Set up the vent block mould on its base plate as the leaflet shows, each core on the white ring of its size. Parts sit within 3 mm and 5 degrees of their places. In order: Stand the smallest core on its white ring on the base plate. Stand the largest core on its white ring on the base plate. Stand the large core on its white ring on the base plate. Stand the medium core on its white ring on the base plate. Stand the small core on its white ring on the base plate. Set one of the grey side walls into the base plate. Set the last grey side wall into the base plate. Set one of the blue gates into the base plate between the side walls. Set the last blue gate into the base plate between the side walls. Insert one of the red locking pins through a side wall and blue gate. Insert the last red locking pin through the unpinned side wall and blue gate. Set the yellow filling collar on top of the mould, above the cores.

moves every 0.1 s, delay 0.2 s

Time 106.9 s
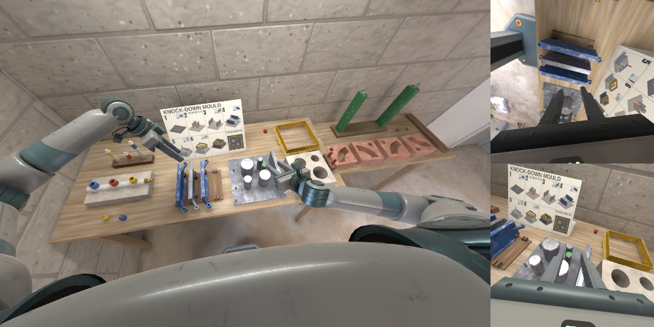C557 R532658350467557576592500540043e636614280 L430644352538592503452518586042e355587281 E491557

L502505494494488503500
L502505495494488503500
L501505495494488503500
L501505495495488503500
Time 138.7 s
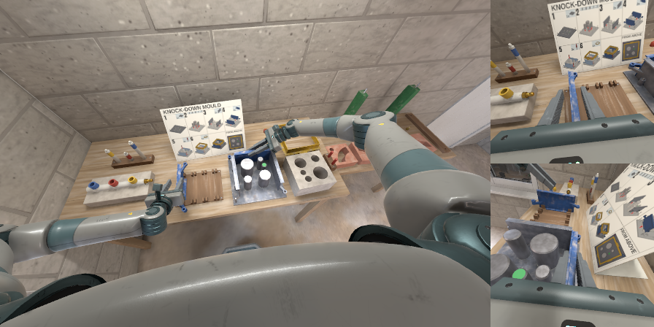C558 R504682383419557487484500599019e597590336 L419672337487557581599500516043e352603257 E491557

hold
hold
hold
hold
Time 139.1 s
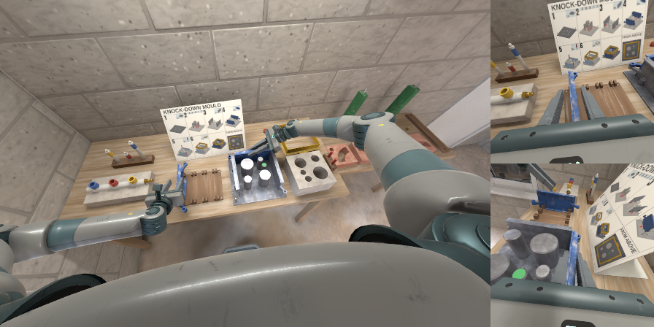C557 R504682383419557487484500599019e597590336 L419672337487557581599499516043e352603257 E491557

hold
R500499498500500500514 L500505503
L499511508
L498519513
L498523516
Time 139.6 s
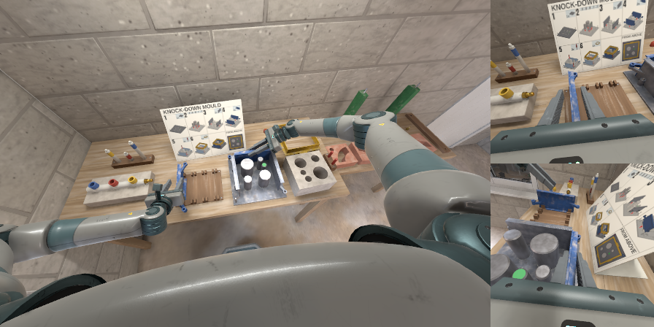C558 R504682383419558487484500599019e597590336 L419672337487557581599499516043e352603257 E491557

L498522515
L498518512
L499511507
L499506504
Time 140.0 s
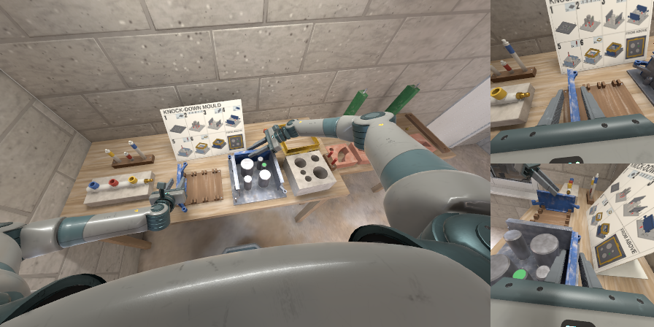C557 R504682383419557487484500599033e597590336 L418677341487557581599500516043e354605259 E491557

hold
hold
hold
L501499499500500501460
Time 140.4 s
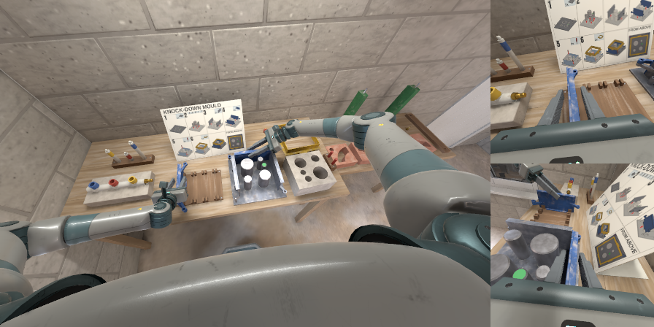C557 R504682383419557487484500599033e597590336 L418682344487557581599499516043e355606260 E491557

L501499499500500501460
L501499499500500500468
hold
hold
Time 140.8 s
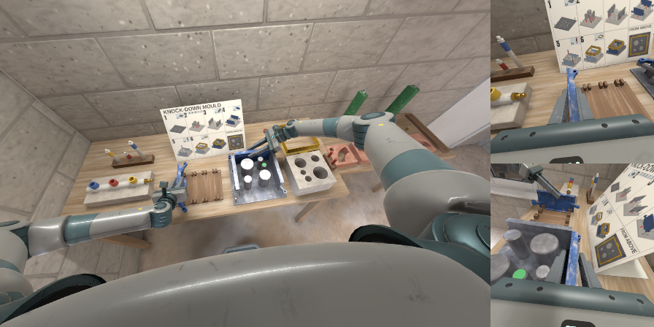C557 R504682383419557487484500599033e597590336 L418682344487557581599500516018e356607260 E491557

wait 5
R501489499 L501491499
R502479499 L501481499
R508467498500503500500 L502465499
R517462496500508500500 L503449500
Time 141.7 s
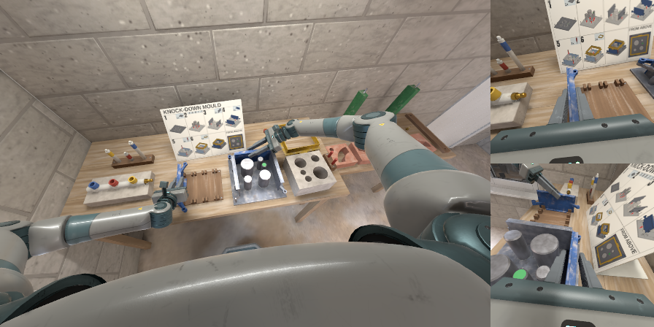C557 R504681383419557487484500599033e597590336 L418681344487558581599500516019e356607260 E491557

R533464493500514500500 L512436498e493481511
R547469490500520500500 L522430496e499485518
R556478489500524500500 L536431496502501501500e508493529
R558484489500526501497 L548438496502504500500
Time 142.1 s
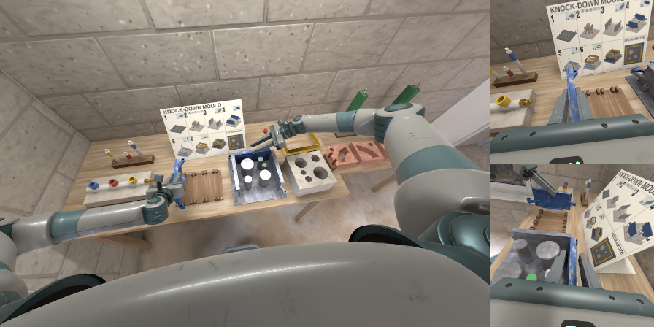C558 R510670382419558494493500600033e608582334 L420667343487558580599500516019e353602260 E491557

R555489490500526501500 L559450497502511500500
R553492491500526501500 L565460498501518500500
R550494491500526500500 L566471500501524500500
R549495491500526500500 L563479501501526500500
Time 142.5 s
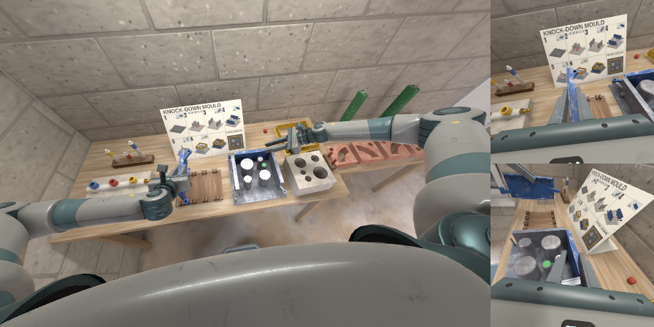C557 R527665379420558517521500598030e628575322 L433649343492558581599500510019e356601270 E491557

R547496491500526500500 L558485499501527500500
R547497491500526500500 L556489495501527500500
R547497492500526500500 L553491490501527500500
R547498492500526500500 L551493487501526500500
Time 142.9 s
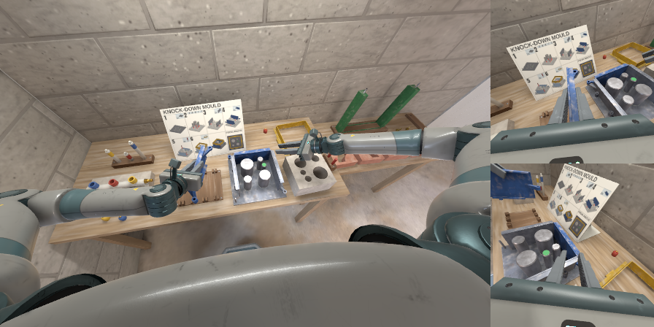C557 R543664377428558539547500588030e641573308 L453644343514558581599500483019e359599278 E491557

R546498492500526500500e522509457 L549495485500526500500
R546498491501527500500e518509460 L548496485500527500500e504484519
R547499491501527500500 L547497487500527500500e505480522
R548499491501527500500 L546497488501527500500e507479524
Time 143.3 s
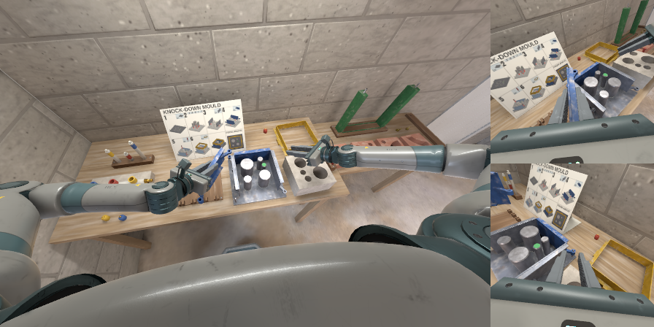C557 R555664375440558555568501574030e649574295 L467643341534557575591500459019e360596282 E491557

R548499491501526500500 L546497490501527500500
R548500491500526500500 L546497490501527500500
R549500490500526500500 L547497490500526500500
R550501491500527500500 L547496489500526500500
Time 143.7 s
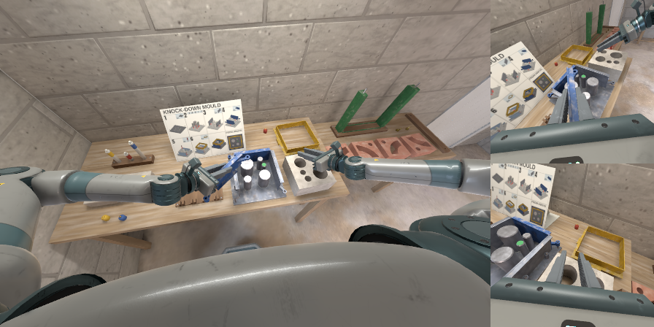C557 R572664373460558571588500548030e654575285 L484643337556557560573500431019e362591289 E491557

R551502490501527500500 L549496489500526500500
R554503490501527500500 L550496488501527500500
R556504489501527500500 L552497488501526500500
R559506489500526500500 L553497488501525500500
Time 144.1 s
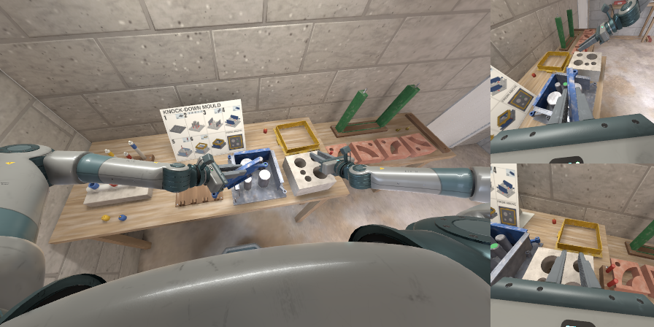C557 R586665370479558579597501525030e656574280 L497643334569557544553499416019e368583300 E491557

R563510491500526499500 L548501489500521500500
R565515493500526499500 L541508491500518500500
R556519499500522499500 L530526493501512500500
R543522503500518499500 L520543495501508500500
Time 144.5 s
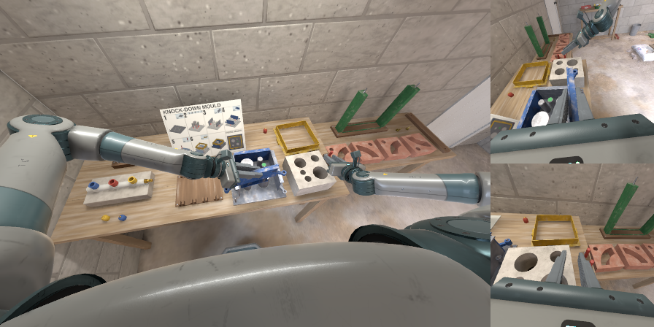C557 R607668367505558582600501493030e657573277 L516643331579557521526499403019e381574314 E491557

R526517505500511500500 L511559496
R512511503500506500500 L505565497
R505504501500503500500 L501560497
L499548497
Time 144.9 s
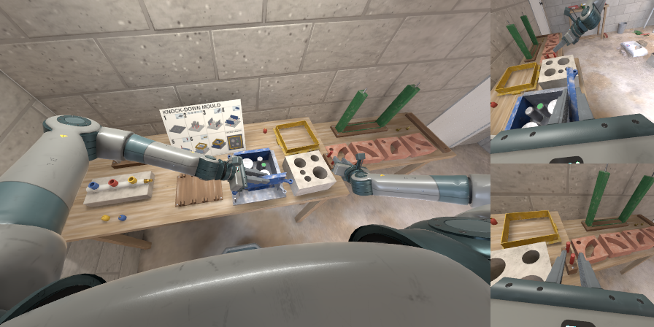C557 R620674368520558579597500475030e656577277 L523657330581557514516500401019e391578318 E491557

L498530497
L498516498
hold
hold
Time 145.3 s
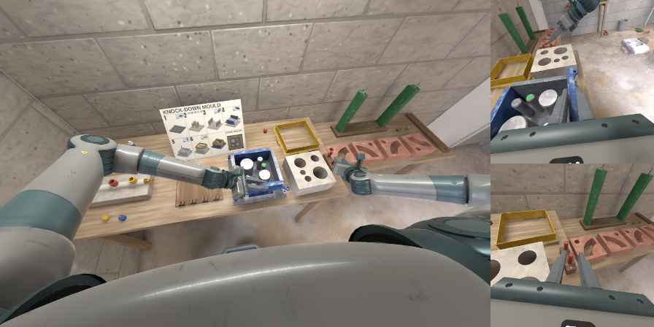C557 R621675369521558579596500474030e655578277 L523672329581557514517500401019e394592315 E491557

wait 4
R498498498 L498497499
L497496498
R498498498
R498498498
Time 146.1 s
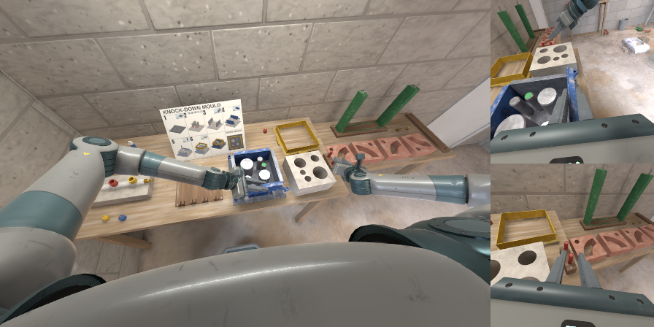C557 R621675369521558579596500474030e655578278 L523673329581557514517500401019e395593314 E491557

hold
hold
hold
L498497499
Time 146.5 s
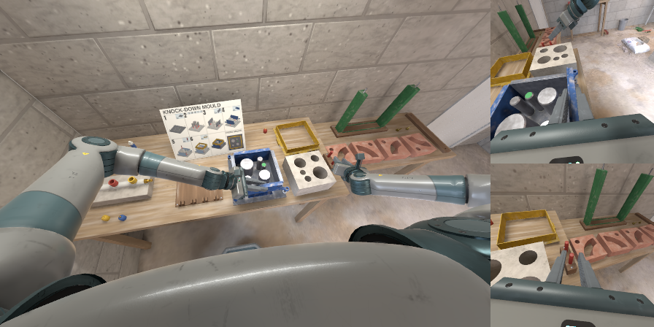C557 R620675368521558579596500474030e655578278 L523673329581557514517500401019e394593314 E491557

L498497501
L497497504
L497497504501501500500
L498497503
L499498501
L499500500
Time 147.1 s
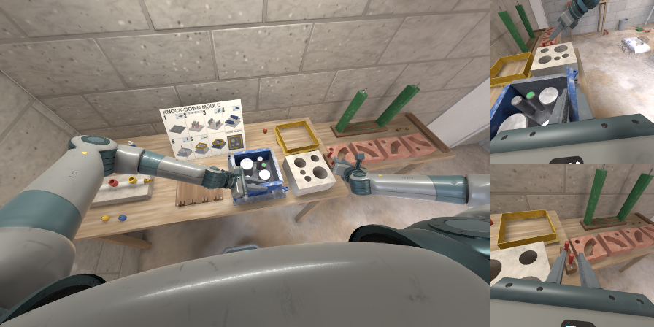C557 R620675368521558579596500474030e655578278 L522673330581557513516500401019e394592315 E491557

L499503499
L498504498
L498505498
L499504498
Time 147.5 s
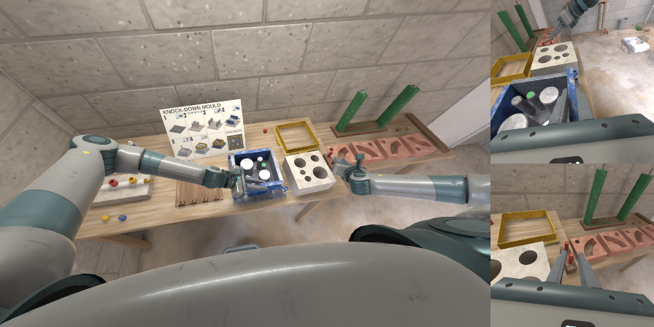C557 R620675368521558579596500474030e655578278 L522674331581557513516501401019e395592315 E491557

L499505499
L499505499
L499505499
L499505498
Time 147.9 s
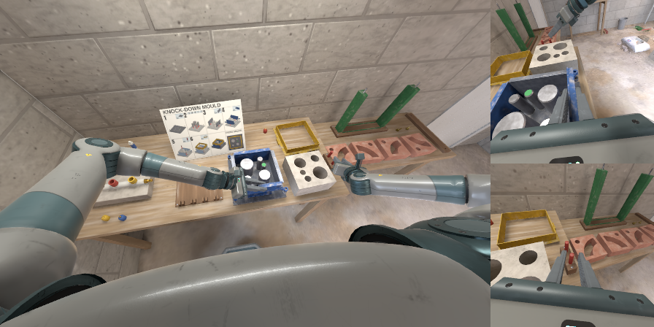C557 R620675368521558579596500474030e655578278 L522676331581557513516501401019e395594314 E491557

L499504498
L498505499
L498505499
L498505499
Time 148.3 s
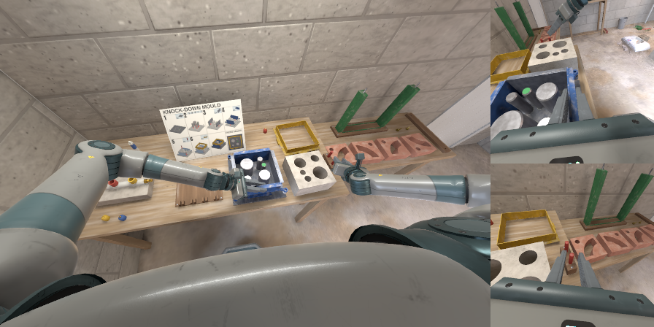C557 R620675368521558579596500474030e655578278 L522679331581557513516501401019e396596313 E491557

L499504499
L499504498
L499503498
hold
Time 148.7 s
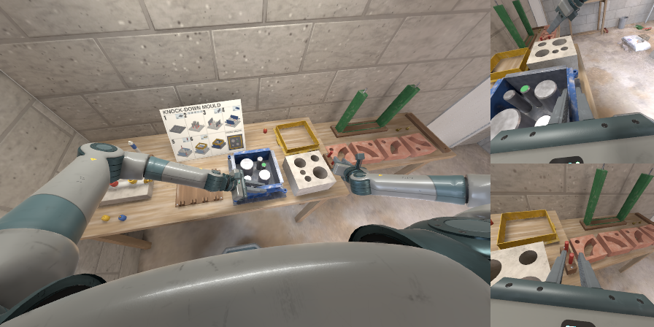C557 R620675368521558579596500474030e655578278 L522682331581557513516501401019e396598313 E491557

L498497499
hold
hold
hold
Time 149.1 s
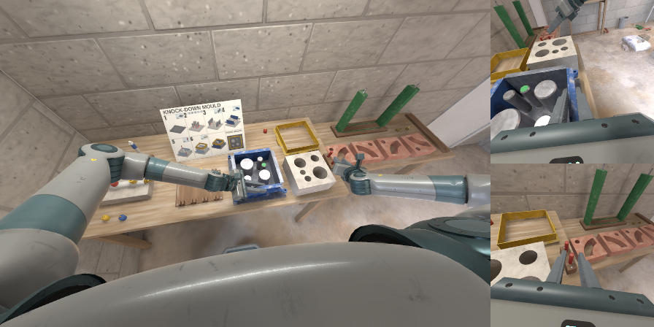C557 R620675369521558579596500474030e655578278 L522682331581557514516501401019e396598313 E491557

L499497498
hold
R500501501 L500499498500500500514
R501507505
R502515510501500499500
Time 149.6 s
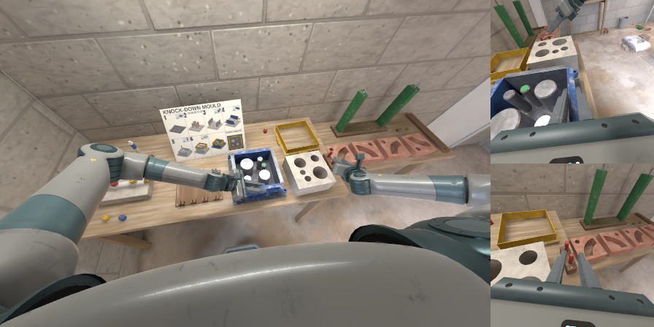C557 R620675369521558579596500474030e655578278 L522682331581557514516501401019e396598312 E491557

R503521515
R504522516
R503520514
R502514509
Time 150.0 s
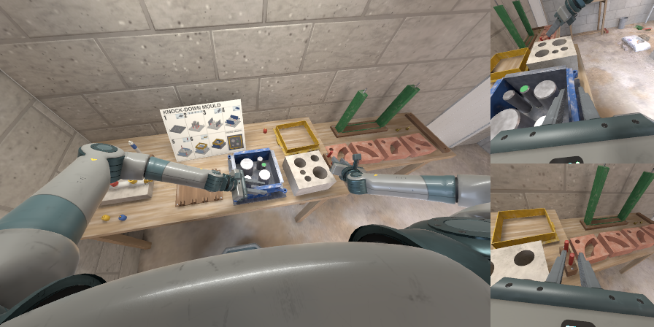C557 R621679371522557579596500474030e654581279 L523682331581557513516501401033e396598313 E491557

R501508505 L499499499
R500503502
hold
hold
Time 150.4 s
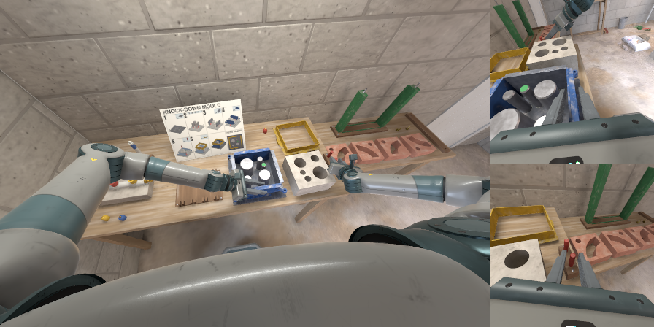C557 R622685375522557579596500474030e651586281 L522682331581557513516500401033e396598313 E491557

hold
R500499499500500500470
hold
hold
hold
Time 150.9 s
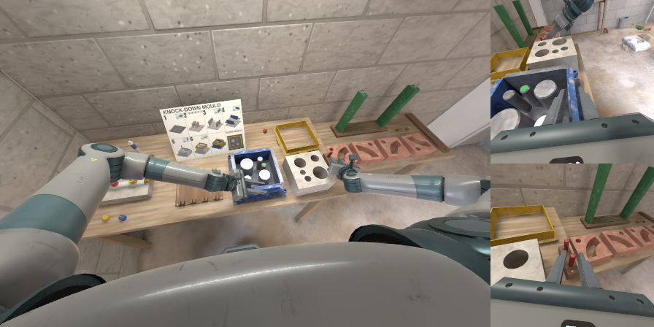C557 R622685376522557579596500474028e651586281 L522682331581557513516500401033e396598313 E491557

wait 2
R499490499 L499490499
R499481499 L499480499500499500500
R498466499 L495464499500497500500
R497455498500497500500 L490453499500495500500
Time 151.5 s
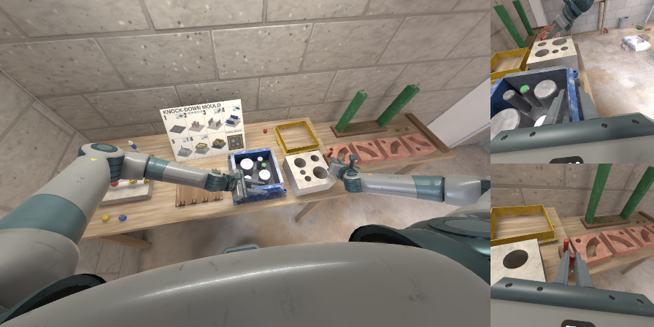C557 R622685376522557579596500474013e651586281 L523681331581557513516500401033e396598313 E491557

R489444494500492500500 L476448500500491500500
R479437489500485500500 L461450501500487500500
R465441482500480500500 L446459501500483500500
R453450476501476500500 L437468501500481500517e439498456
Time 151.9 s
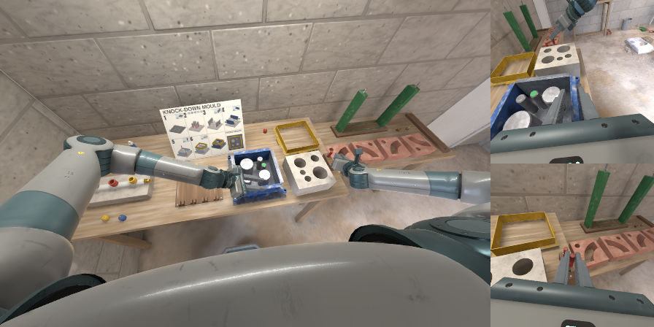C557 R621673375520557579597500476013e655578279 L520669331580557517521501402033e391590314 E491557

R445464471501474500500 L430478502500479499500e439505446
R443476469501474500500 L428485502500478499500e441508440
R442486468500474500500 L426490503500477499500e446508436
R443493468500473501500 L425494503500477500500
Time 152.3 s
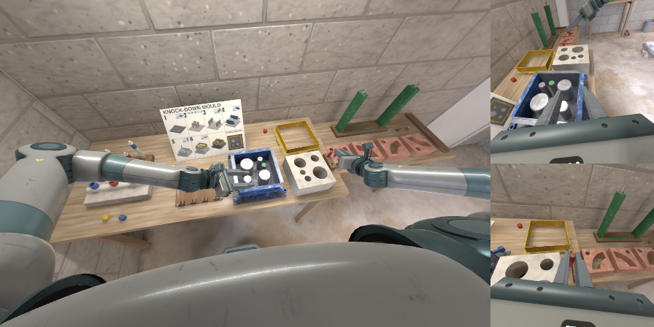C557 R612658371504557582600500495013e660565273 L505659332576558530536500407050e373588303 E491557

R444496468500473501500 L424497502500476500500
R445498467500473500500 L424499502501477500500
R445499467500473500500 L424500501501477500500
R444500466500473500500 L424501501501479500500
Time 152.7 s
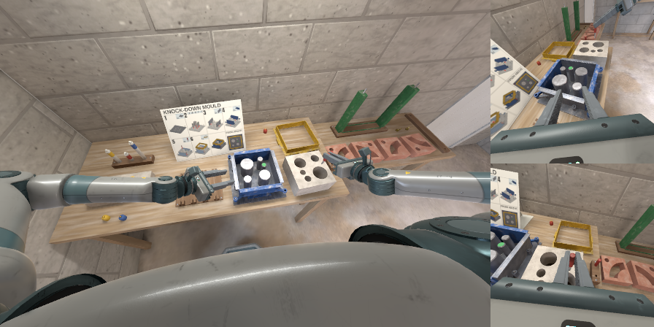C557 R592654360478557579596500527013e661561270 L480656334565558549560500420050e357590283 E491557

R443502465500474500500 L424502500500480500500
R442505464500474500500 L427503500500483500500
R441509463500474500500 L437505499500486500500
R440513462500474500500 L450507499500490500500
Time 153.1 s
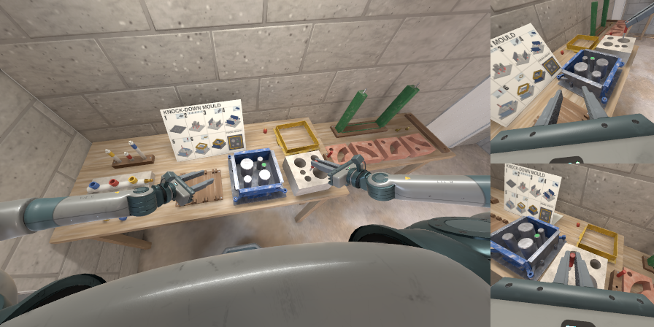C557 R575654350457557570585500553013e661562270 L456656334552557563577500437050e346588264 E491557

R443522463500476500500 L468506499
R450530467499479500500 L483504500
R465533476499484500500 L493502500
R480531485499490500500e490525512
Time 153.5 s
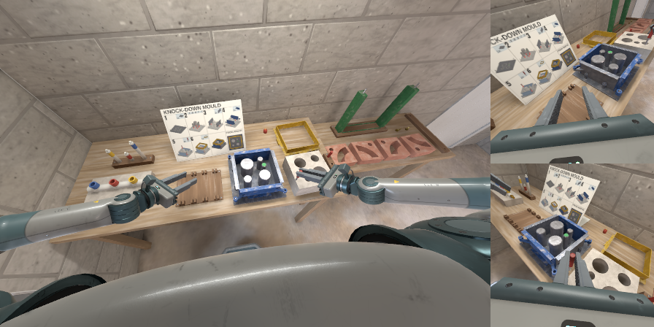C557 R557658339440557555567499574013e660569274 L439658334543558569585500447050e341585252 E491557

R492522493500495500500e494516507
R498513496
R500506498
hold
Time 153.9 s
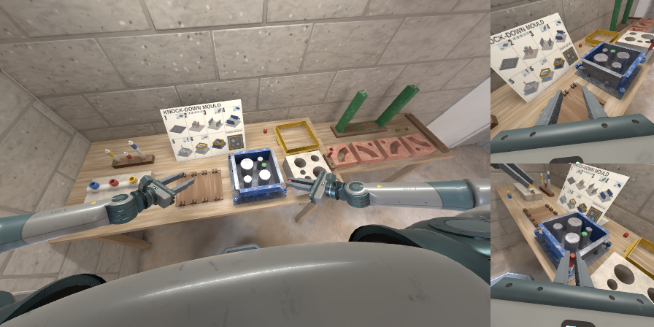C557 R548667333433558546557500582013e656578277 L437659335543558570585500448050e341584250 E491557

hold
hold
hold
hold
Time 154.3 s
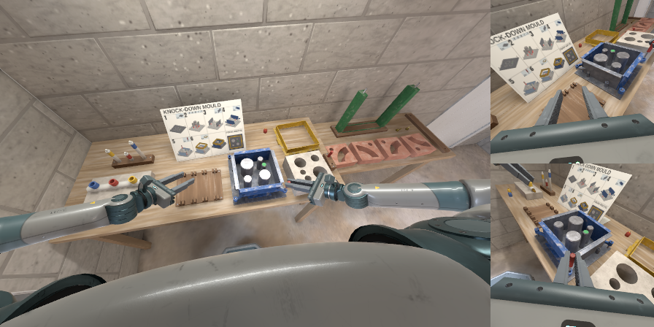C557 R547669333432558546556500583013e656579278 L437659335543558570585500448050e341584250 E491557

hold
R501499499 L501500499
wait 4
R500500499
R500501499
R500502499
R500504499
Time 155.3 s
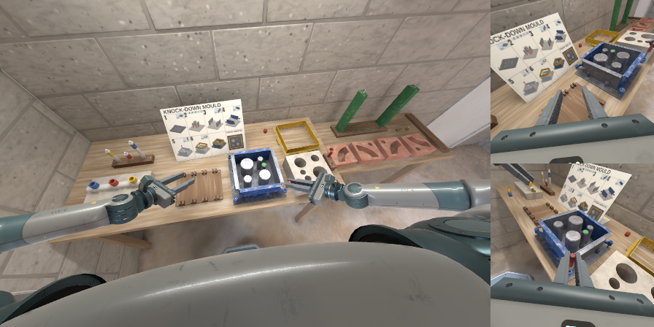C557 R548670333432558546556500583013e656578278 L437659335543558570585500448050e341584251 E491557

R500505499
R500506499
R500507499
R501507499
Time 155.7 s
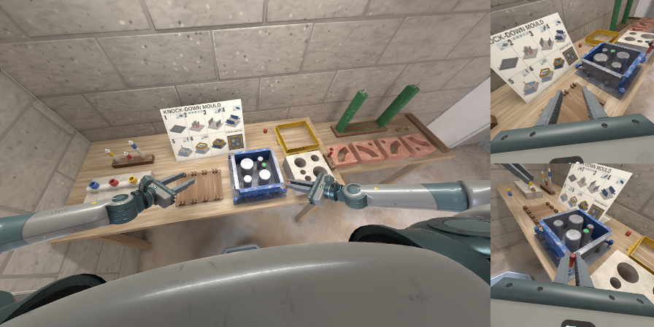C557 R548671333432558546556500583013e656579278 L437659335543558570585500448050e341584251 E491557

R501507499
R500506499
R500507499
R500507499
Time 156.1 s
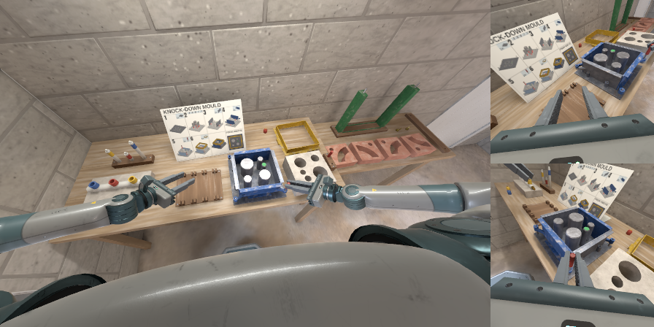C557 R548673333432558546556500583013e655581277 L437659335543558570585500448050e341584251 E491557

R500507499
R500506499
R500506499
R500507499
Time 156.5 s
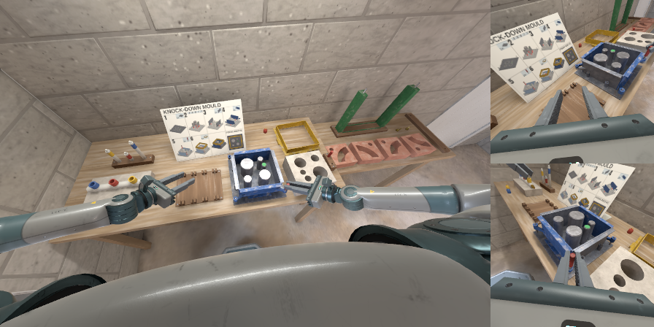C557 R548676333432558546556500583013e655583277 L437659335543558570585500448050e341584251 E491557

R500507499
R500507499
R500506499
R500506499
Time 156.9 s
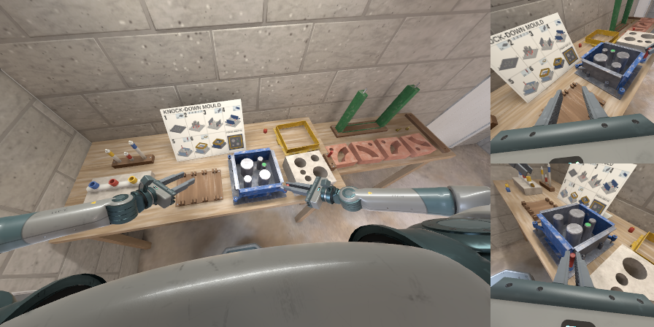C557 R548678333432558546556500583013e654585277 L437659335543558570585500448050e341584251 E491557

R500505499
R501504499500500500500
R500499499
hold
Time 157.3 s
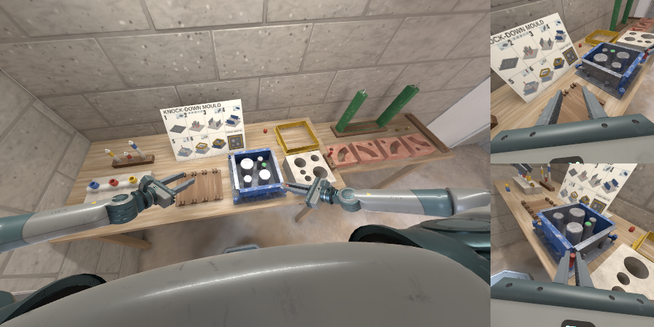C557 R548679333432557546556500583013e654587276 L437659335543558570585500448050e341584251 E491557

hold
hold
hold
hold
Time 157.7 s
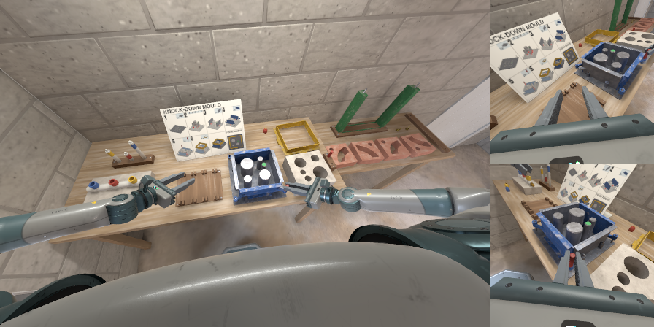C557 R548679333432557546556500583013e654586276 L437659335543558570585500448050e341584251 E491557

R500499499500500500515
hold
hold
hold
R501495499
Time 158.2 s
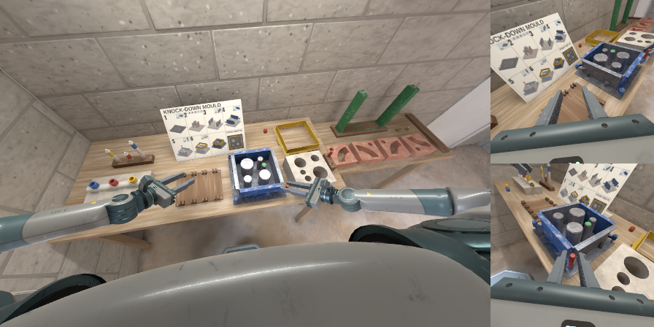C557 R548679333432557546556500583028e654586276 L437659335543558570585500448050e341584251 E491557

R501486499
R503476501500501500500
R507468504500504500500
R517468512500509500500
R529473521500515500500
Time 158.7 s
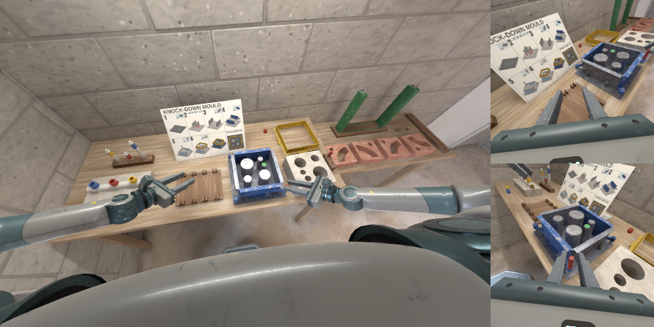C557 R548675333432558546556500583028e654584277 L437659335543558570585500448050e341584251 E491557

R538481528500520500500
R543489531501523500500
R543494531501524500503
R543498529501525500500
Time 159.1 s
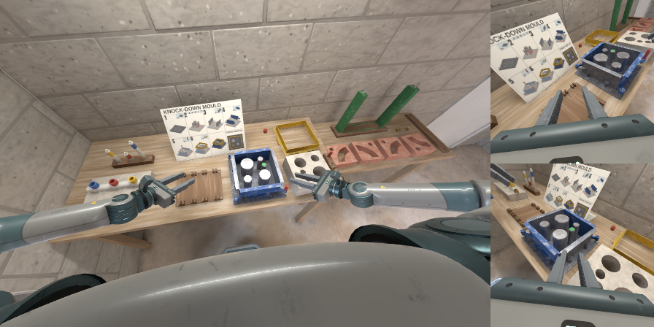C557 R557667340440558556569500573028e657576275 L437659335543558570585500448050e341584251 E491557

R541498528500525500500
R540499526500525500500
R539499526500525500500
R538499525501525500500
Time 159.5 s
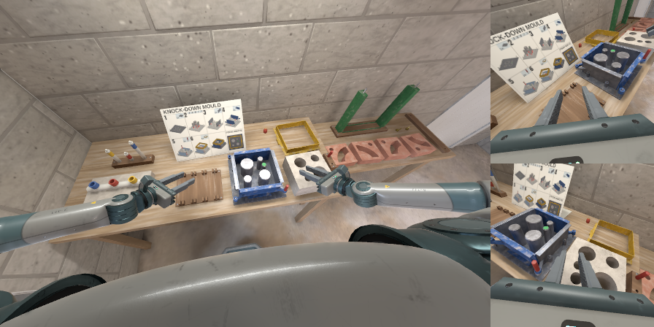C557 R568666348455557568583500555031e658574274 L437659335543558570585500448050e341584251 E491557

R537500524501525500500
R538500523500525500500
R538500523500525500500
R538500523500525499500
